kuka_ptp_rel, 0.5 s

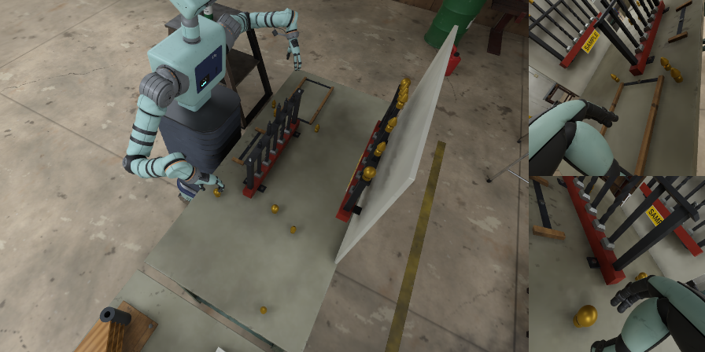R joints -4 40 30 128 104 -113 17, 340 -379 78, 0 0 -100, 86 51 0, 48, tips 12 9 104, 20 69 105, 5 70 105. L joints -25 62 43 128 120 -92 6, 299 423 139, 0 -1 -100, -82 57 0, 81, tips 13 10 103, 20 -88 105, 5 -89 105. Torso joints 265. Base. Camera 752 -774 1015, -24 49 -84, 88 48 4

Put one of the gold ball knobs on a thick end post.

R: PTP_REL {A1 0.14, A2 0.12, A3 -0.27, A4 0.20, A5 -0.15, A6 -0.03, A7 0.38}
R: GRIP(47.9)
L: PTP_REL {A1 0.11, A2 -0.08, A3 -0.15, A4 -0.41, A5 0.07, A6 -0.04, A7 -0.35}
SET_base({forward 8.0, left 26.8, turn_left 0.03})
